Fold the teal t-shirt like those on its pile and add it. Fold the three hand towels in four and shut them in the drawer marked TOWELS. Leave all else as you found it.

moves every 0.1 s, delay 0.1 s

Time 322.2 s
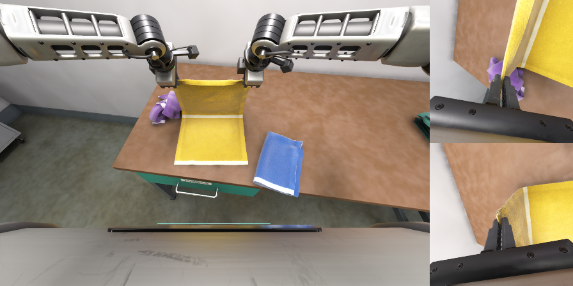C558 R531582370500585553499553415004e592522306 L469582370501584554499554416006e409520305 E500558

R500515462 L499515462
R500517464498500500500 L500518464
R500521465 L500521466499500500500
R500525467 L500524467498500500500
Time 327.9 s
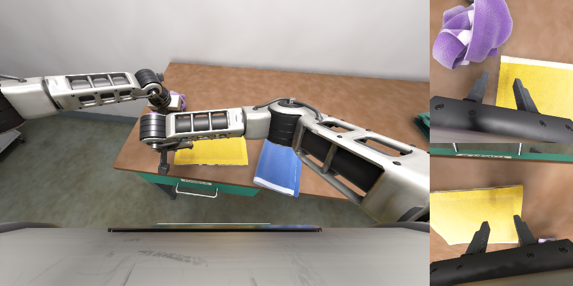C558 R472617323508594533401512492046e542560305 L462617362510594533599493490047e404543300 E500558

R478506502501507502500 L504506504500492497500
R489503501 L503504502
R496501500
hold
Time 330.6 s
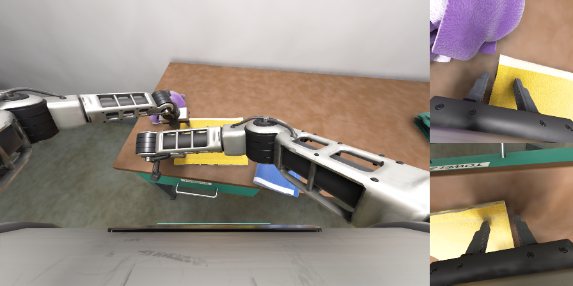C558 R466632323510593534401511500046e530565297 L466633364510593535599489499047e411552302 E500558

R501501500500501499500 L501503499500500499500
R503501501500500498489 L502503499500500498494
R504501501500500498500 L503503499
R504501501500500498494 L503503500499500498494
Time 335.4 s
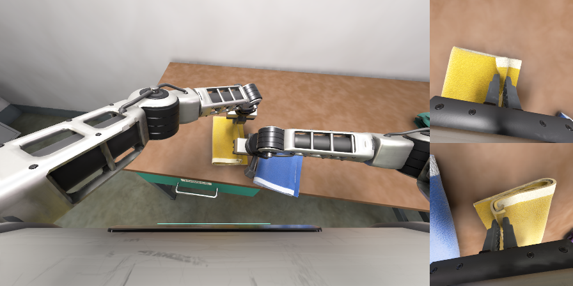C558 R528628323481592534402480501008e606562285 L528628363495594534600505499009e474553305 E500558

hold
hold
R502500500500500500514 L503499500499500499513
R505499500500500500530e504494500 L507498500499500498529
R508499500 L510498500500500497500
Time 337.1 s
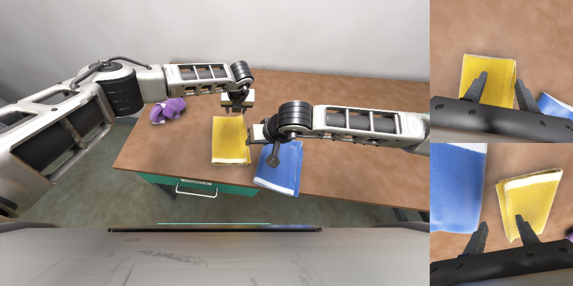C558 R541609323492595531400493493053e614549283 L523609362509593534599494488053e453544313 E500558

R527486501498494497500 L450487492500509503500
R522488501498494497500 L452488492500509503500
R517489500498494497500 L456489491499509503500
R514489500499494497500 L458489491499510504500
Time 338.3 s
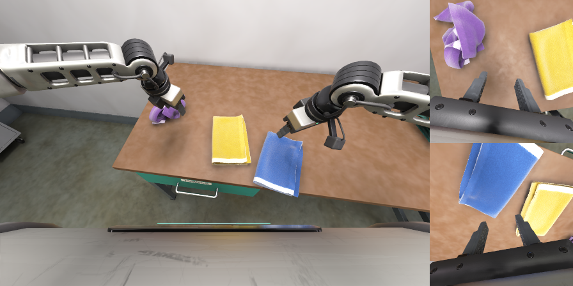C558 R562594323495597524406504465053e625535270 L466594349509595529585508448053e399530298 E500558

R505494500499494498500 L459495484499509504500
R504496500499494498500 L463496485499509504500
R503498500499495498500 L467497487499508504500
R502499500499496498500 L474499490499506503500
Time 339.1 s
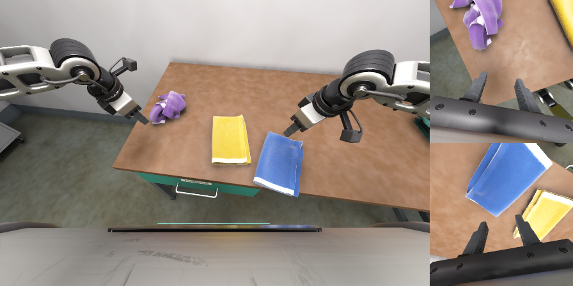C558 R565591323497598521413508452053e626534269 L441591339506596526571514431053e383528279 E500558

L501500500
B499500500
B490500500
B476500500
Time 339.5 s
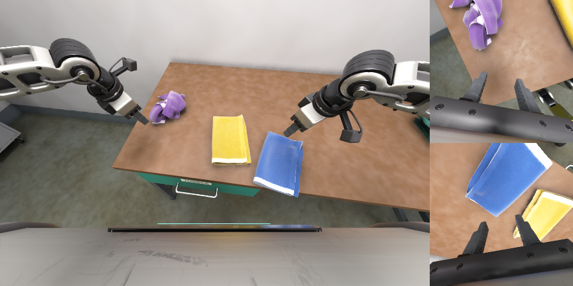C558 R565591323497598521413508452053e626534269 L441591339506596526571514431053e383528279 E500558

R500499498500500500500 B462500499
B458500499
B464500500
B479500500
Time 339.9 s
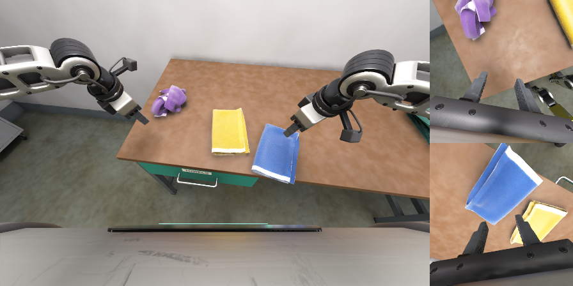C558 R565591323497598521413507452053e626534270 L441591339506596526571514431053e383528279 E500558

B494500502
B502500507
B502500515
B501500523
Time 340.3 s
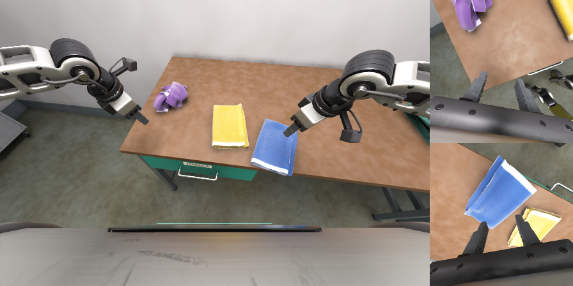C558 R565591323497598521413507452053e626534269 L441591339506596526571514431053e382528279 E500558

R499499499 L499499499 B500500530
L499500500 B500500537
B499500544
R499500500 L499500499 B499500551
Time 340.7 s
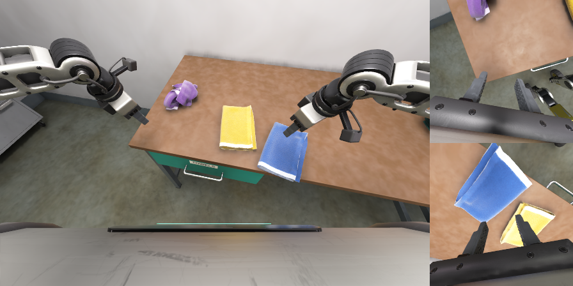C558 R565591323497598521413507452053e626534270 L441591339506596526571514431053e382528279 E500558

B500500557
B500500562
B500500567
B500500571
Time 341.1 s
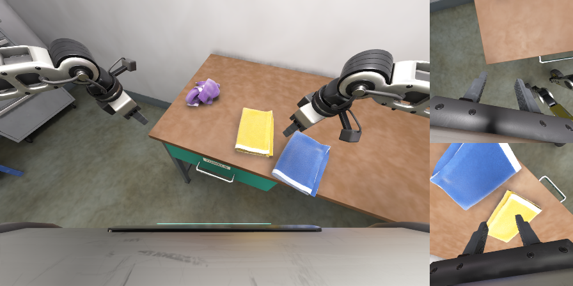C558 R565591323497598521413507452053e626534270 L440591339506596526571514431053e382528278 E500558

B500500575
B500500579
L499500500 B500500582
R499500500 B500500584
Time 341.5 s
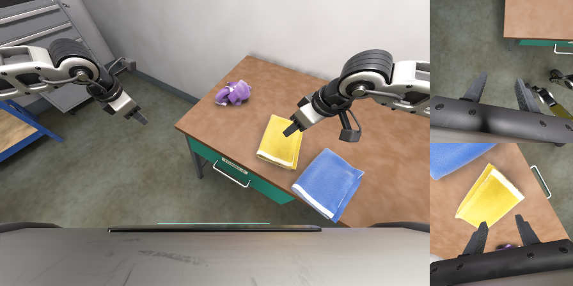C558 R565591323497598521413507452053e626534270 L440591339506596526571514431053e382528278 E500558

B500500585
B500500585
B500500585
B500500584
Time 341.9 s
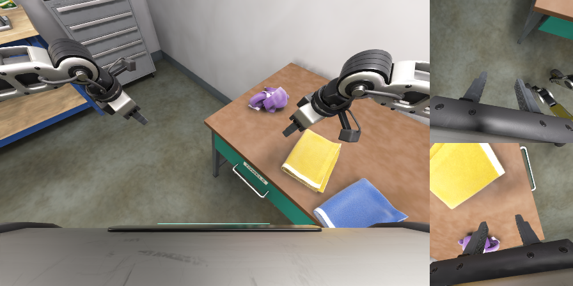C558 R565591323497598521413507452053e626534270 L440591339506596526571514431053e382528278 E500558

B500500583
B500500581
B500500578
B500500574
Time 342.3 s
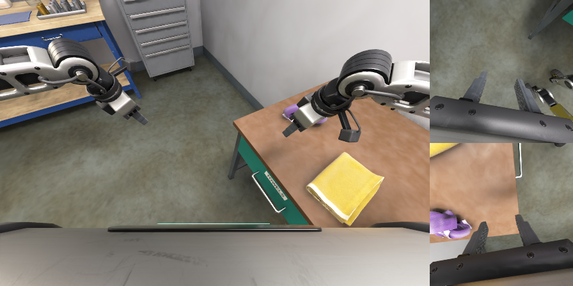C558 R565591323497598521413507452053e626534270 L440591339506596526571514431053e382528278 E500558

B500500570
B500500566
R501500500 L501500500 B500500561
B500500555
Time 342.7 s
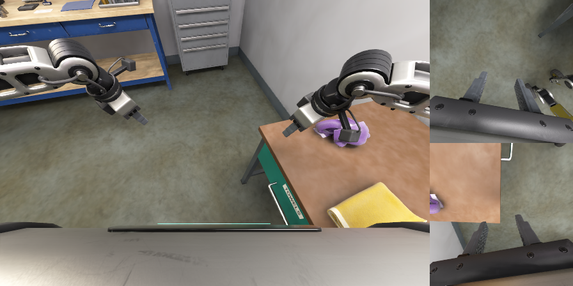C558 R565591323497598521413507452053e626534270 L440591339506596526571514431053e382528278 E500558

B500500549
B500500542
B500500535
B500500528
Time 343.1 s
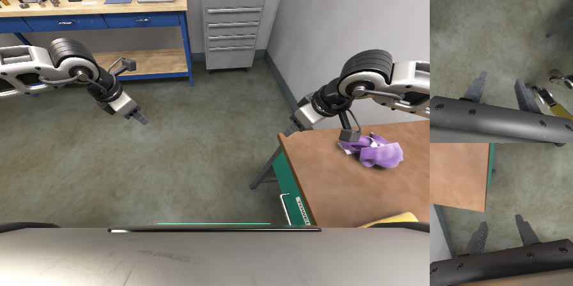C558 R565591323497598521413507452053e626534270 L440591339506596526571514431053e382528279 E500558

R501500499 L501500500 B500500521
B500500514
L501500501
hold
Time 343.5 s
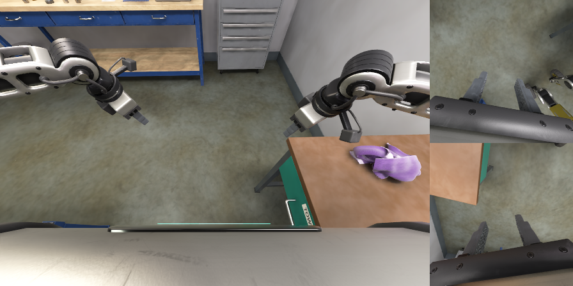C558 R565591323497598521413507452053e626534270 L441591339506596526571514431053e382528279 E500558

hold
hold
hold
B503500500
B513500500
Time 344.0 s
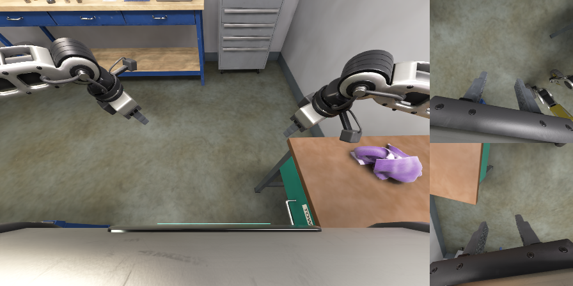C558 R565591323497598521413507452053e626534270 L441591339506596526571514431053e383528279 E500558

B527500500
B542500500
B553500500
B558500500
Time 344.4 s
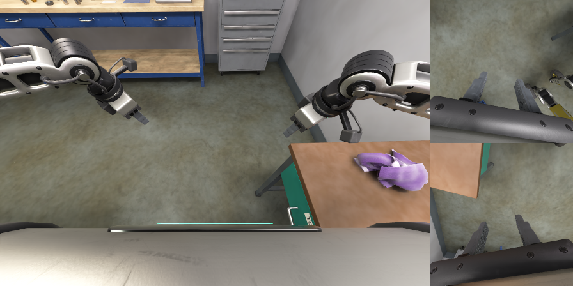C558 R565591323497598521413508452053e626534270 L441591339506596526571514431053e383528279 E500558

B559500501
B555500501
B548500500
B536500500
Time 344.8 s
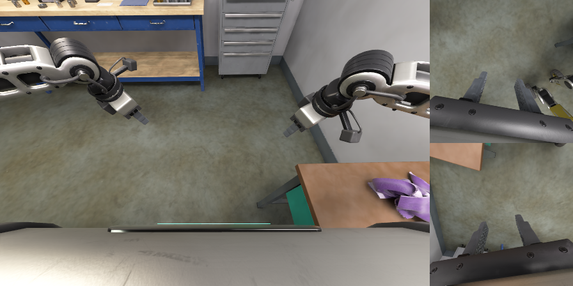C558 R565591323497598521413507452053e626534269 L441591339506596526571514431053e383528279 E500558

B521500500
B507500499
B500500495
B499500488
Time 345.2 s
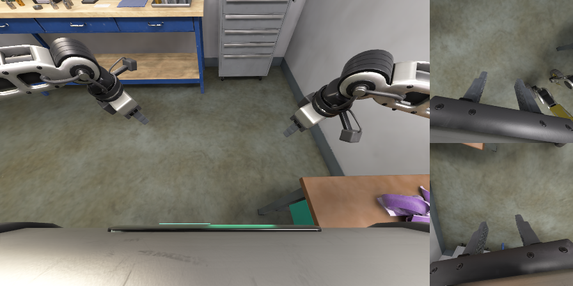C558 R565591323497598521413507452053e626534269 L441591339506597525571514431053e383528279 E500558

B501500480
B503500473
L501500500 B505500467
R501500499 B506500460
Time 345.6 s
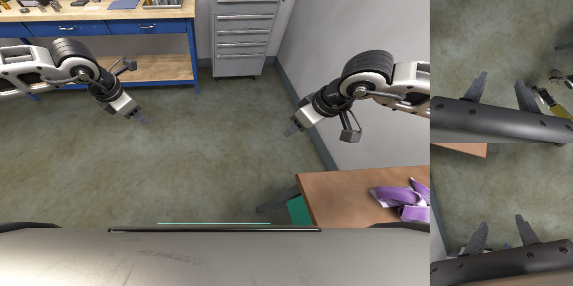C558 R565591323497598521413507452053e626534270 L441591339506596526571514431053e383528279 E500558

L501500501 B506500453
B506500447
B507499442
B508499437
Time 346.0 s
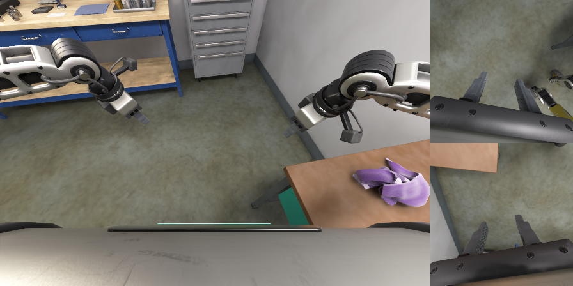C558 R566591323497598521413507452053e626534269 L441591339506596526571514431053e383528279 E500558

B508500432
B508500427
L500500500 B509499424
R501500500 L501500500 B510499421
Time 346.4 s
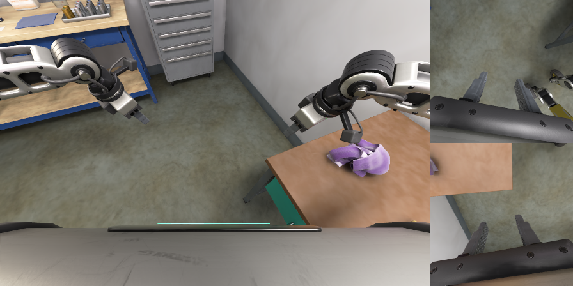C558 R566591323497598521413507452053e626534269 L441591339506596526571514431053e383528279 E500558

B510499418
B509499416
B509499415
B510500415
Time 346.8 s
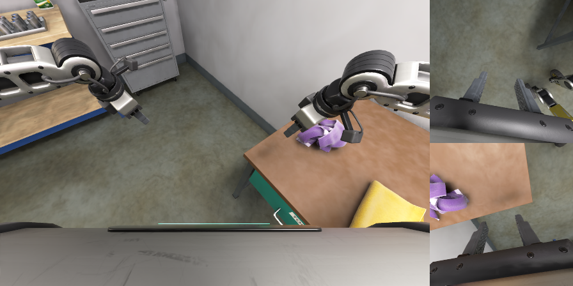C558 R566591323497598521413507452053e626534269 L441591339506596526571514431053e383528279 E500558

B510500414
B510499415
B510499416
B510499418
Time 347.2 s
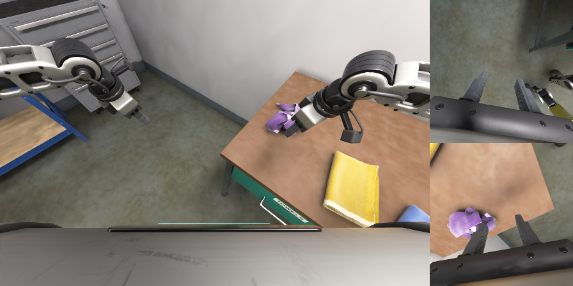C558 R566591323497598521413507452053e626534269 L441591339506596526571514431053e383528279 E500558

B509499420
B509499423
B509500427
B508500431
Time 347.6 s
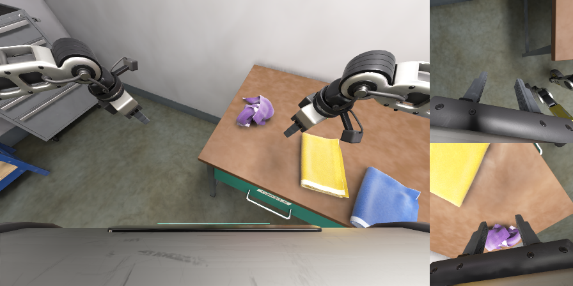C558 R566591323497598521413507452053e626534269 L441591339506596526571514431053e383528279 E500558

B507500435
B507499440
B507499446
L499500500 B506500452
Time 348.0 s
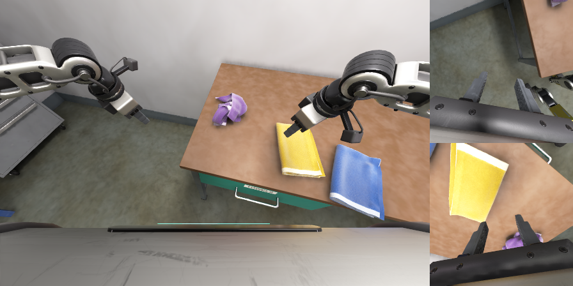C558 R566591323497598521413507452053e626534269 L441591339506596526571514431053e383528280 E500558

R499500500 B505500459
B504500465
B503500472
L500500500 B502500479
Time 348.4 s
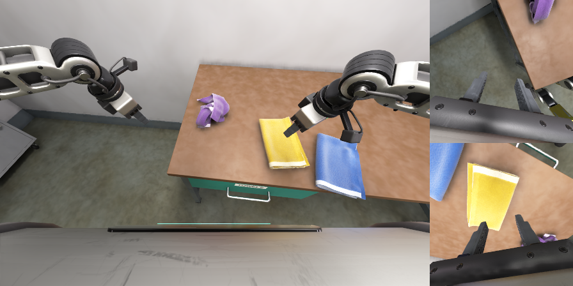C558 R566591323497598521413507452053e626534269 L441591339506596526571514431053e383528279 E500558

R499500500 B502500486
R499500501 L499500499 B501500493
hold
hold
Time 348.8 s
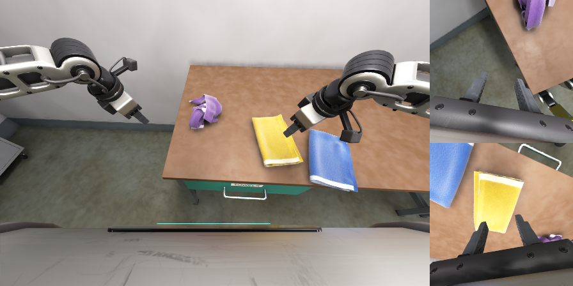C558 R565591323497598521413507452053e626534269 L441591339506596526571514431053e383528279 E500558

hold
hold
R489497505502503499500 L498494503501503501500
R476494510505507498497 L496488507502506503497
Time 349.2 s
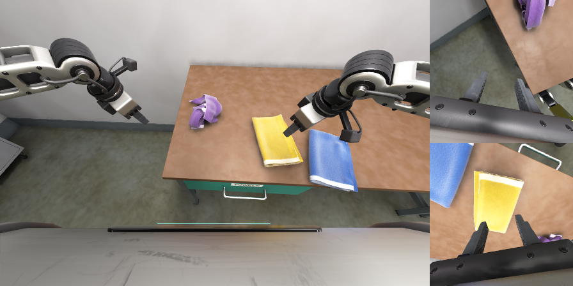C558 R565591323497598521413507452053e626534270 L441591339506596526571514431053e383528279 E500558

R463491515508511496500 L494481511503509504500
R456490519510514495496 L493477513503511505500
R452489520511515495500 L493475514504512505500
R451488520512515496497 L493475515504513505495
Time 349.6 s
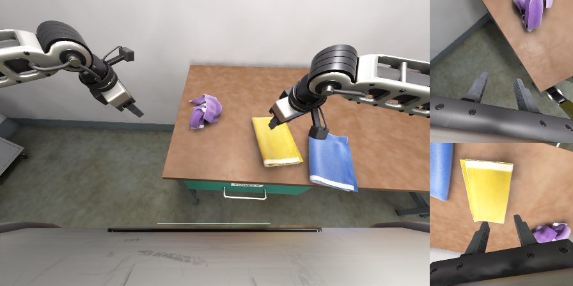C558 R551588329506595531407516467047e616537286 L438584343504596529562520424050e383526279 E500558

R451487520512515496500e441500545 L493475515504513505500
R451488519511515496500e437490540 L493474514504513506500
R451488519511515496500e434477534 L492475514504512506500
R451487519511515495495e431467527 L493475514504512505496
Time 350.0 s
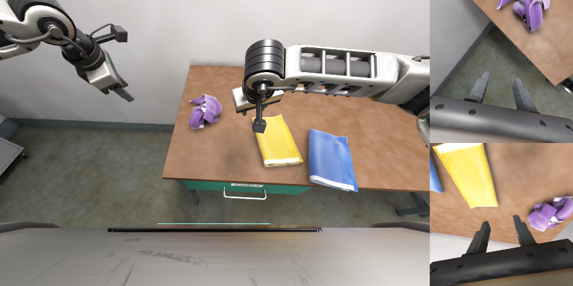C558 R531583338520588543404526491044e591537306 L436573349503594534544529415045e383523279 E500558

R451487519511515495500e428464518 L493474515504512505500e501495501
R452487518511515496500e427467509 L493475514504512505500e502490501
R456488516510513496500e433472500 L493477513503511505500e502491502
R462490513509511497497e440478494 L494480511503510505497
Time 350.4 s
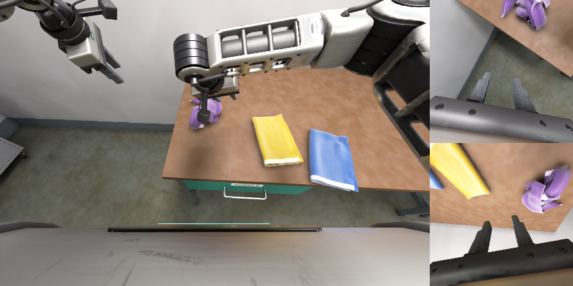C558 R511577346537578550407533518039e561522314 L433562355502592539526537411041e384519280 E500558

R470493510507509498500e454489492 L496486508502508504500
R478494508505506499500 L498489507502506502500
R489496504503503499500 L499493504
hold
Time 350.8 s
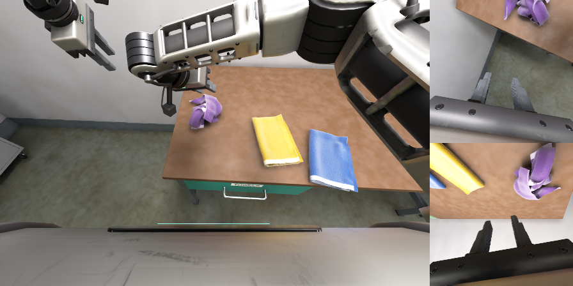C558 R497574351548571552412534534036e540517312 L431555359502591542513541410038e385518281 E500558

R500500500
hold
R500501500 L500501500
R500504500e501504500 L500504500e500503500
R500509500e501509500 L500509500e500508500
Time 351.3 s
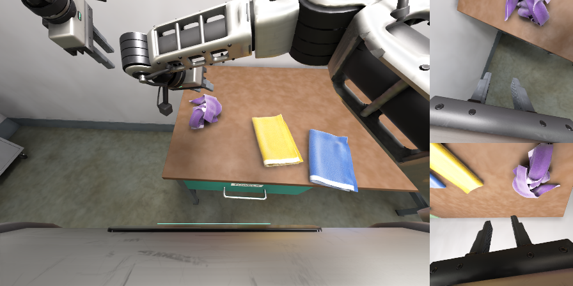C558 R496574352548570553413534535036e539517311 L431555360503591542512541410038e385517281 E500558

R500515501e501516500 L500515500e500515500
R500521501e500520500 L500521500e500520500
R500526500e500524500 L500526500e499523500
R500524500e500522500 L500524500e499521500
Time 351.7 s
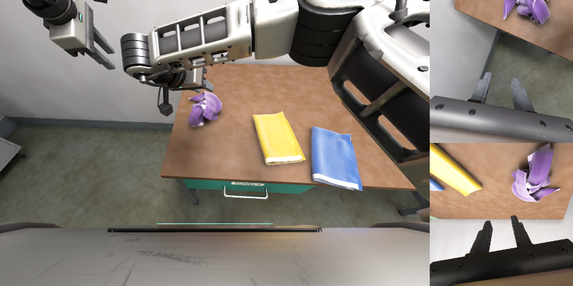C558 R496574352548570553413534535036e539518311 L431555360503591542512541410038e385517281 E500558

R500519500e500518500 L500520500e500518500
R500517500e500517500 L500517500e500517500
R500517500e500517500 L500516500e500517500
R500518500e500517500 L500517500e500517500
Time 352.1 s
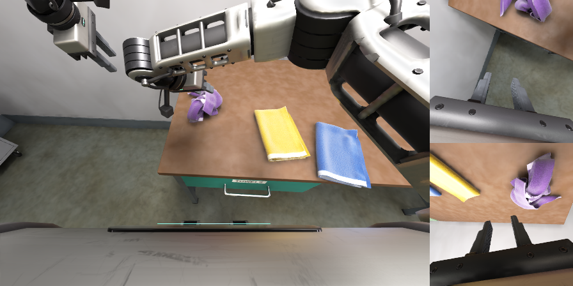C558 R496576352548570553413534535036e539519311 L430557360503591542512541410038e384518281 E500558

R500516500e500517500 L500516500e500517500
R500516500e500517500 L500516500e500517500
R500516500e500517500 L500516500e500517500
R500517500e500517500 L500517500e500518500
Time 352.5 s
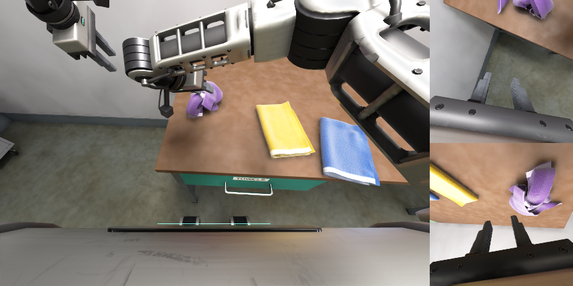C558 R496576352548570553413534535036e539519311 L430557360503591542512541410038e384518281 E500558

R500518500e500518500 L500519500e500518500
R500518500e500518500 L500518500e500518500
R500519500e500518500 L500518500e500518500
R500517500e500517500 L500517500e500517500
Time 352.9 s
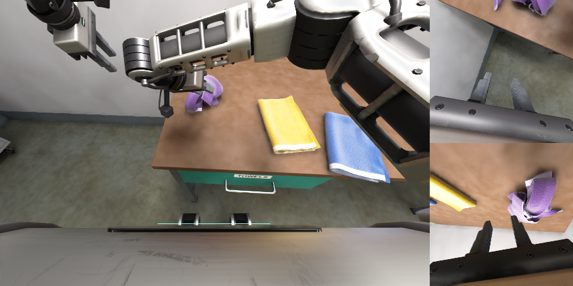C558 R496576352548570553413534535036e539519311 L431557360503591542512541410038e384518281 E500558

R500516500e500516500 L500517500e500516500
R500516500e500516500 L500516500e500516500
R500515500e501515500 L500514500e500516500
R500510500e501513500 L500509500e501514500
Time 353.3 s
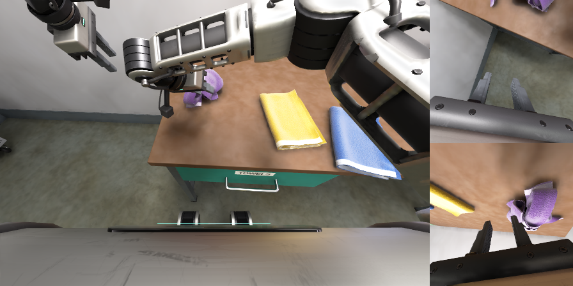C558 R496576352548570553413534535036e539519311 L431557360503591542512541410038e384518281 E500558

L500504500
hold
hold
hold
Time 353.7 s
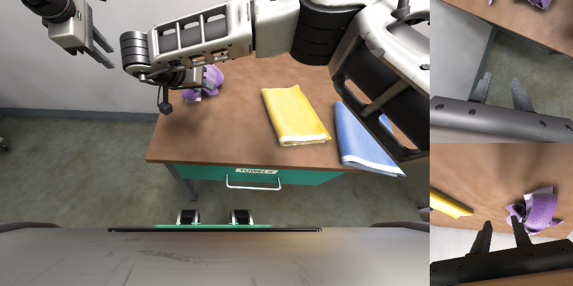C558 R496573352548570553413534535036e539517311 L431555360503591542512541410038e385517281 E500558

hold
R498505501
R497509503
R496513506
